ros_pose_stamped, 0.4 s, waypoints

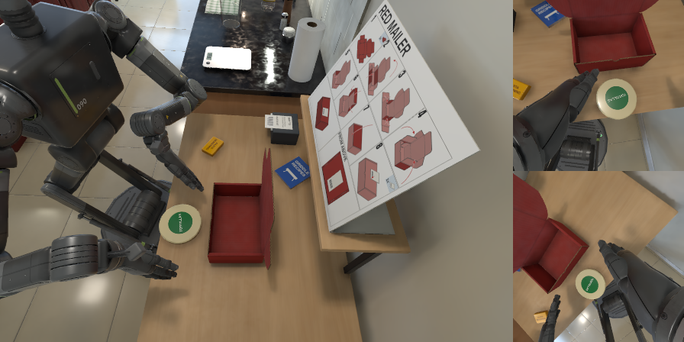R 388 -289 983, 1 85 -53, 44 -48 -76, 29, tips 55 104 74, 27 144 97, 4 153 102, -18 145 98, -39 120 88. L 314 -118 911, -15 -61 -78, -80 -38 46, 30, tips 56 -104 74, 27 -145 95, 4 -153 102, -18 -145 98, -40 -122 85. Base. Camera 636 -464 1647, -8 56 -82, 97 25 7
right_pose: {position: {x: 0.3880, y: -0.2887, z: 0.9831}, orientation: {x: -0.852, y: -0.196, z: -0.114, w: 0.471}}
right_gripper: {position: 0.0295}
right_thumb: {thumb_x: 0.0553, thumb_y: 0.1040, thumb_z: 0.0742}
right_index: {index_x: 0.0266, index_y: 0.1436, index_z: 0.0970}
right_middle: {middle_x: 0.0042, middle_y: 0.1532, middle_z: 0.1019}
right_ring: {ring_x: -0.0176, ring_y: 0.1446, ring_z: 0.0978}
right_little: {little_x: -0.0395, little_y: 0.1205, little_z: 0.0884}
left_pose: {position: {x: 0.3144, y: -0.1182, z: 0.9112}, orientation: {x: 0.828, y: -0.453, z: 0.082, w: 0.321}}
left_gripper: {position: 0.0302}
left_thumb: {thumb_x: 0.0558, thumb_y: -0.1040, thumb_z: 0.0742}
left_index: {index_x: 0.0269, index_y: -0.1452, index_z: 0.0951}
left_middle: {middle_x: 0.0042, middle_y: -0.1533, middle_z: 0.1021}
left_ring: {ring_x: -0.0178, ring_y: -0.1445, ring_z: 0.0976}
left_little: {little_x: -0.0401, little_y: -0.1225, little_z: 0.0848}
base: {forward: 0.0000, left: 0.0000, turn_left: 0.000}

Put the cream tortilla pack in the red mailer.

right_pose: {position: {x: 0.3873, y: -0.2860, z: 0.9813}, orientation: {x: -0.852, y: -0.197, z: -0.114, w: 0.472}}
right_gripper: {position: 0.0300}
right_thumb: {thumb_x: 0.0553, thumb_y: 0.1038, thumb_z: 0.0747}
right_index: {index_x: 0.0269, index_y: 0.1438, index_z: 0.0968}
right_middle: {middle_x: 0.0043, middle_y: 0.1534, middle_z: 0.1018}
right_ring: {ring_x: -0.0177, ring_y: 0.1447, ring_z: 0.0976}
right_little: {little_x: -0.0401, little_y: 0.1229, little_z: 0.0850}
left_pose: {position: {x: 0.3334, y: -0.1333, z: 0.9162}, orientation: {x: 0.878, y: -0.238, z: 0.155, w: 0.385}}
left_gripper: {position: 0.0300}
left_thumb: {thumb_x: 0.0554, thumb_y: -0.1040, thumb_z: 0.0744}
left_index: {index_x: 0.0268, index_y: -0.1448, index_z: 0.0959}
left_middle: {middle_x: 0.0041, middle_y: -0.1532, middle_z: 0.1021}
left_ring: {ring_x: -0.0179, ring_y: -0.1444, ring_z: 0.0977}
left_little: {little_x: -0.0400, little_y: -0.1233, little_z: 0.0848}
base: {forward: -0.0001, left: 0.0000, turn_left: 0.000}
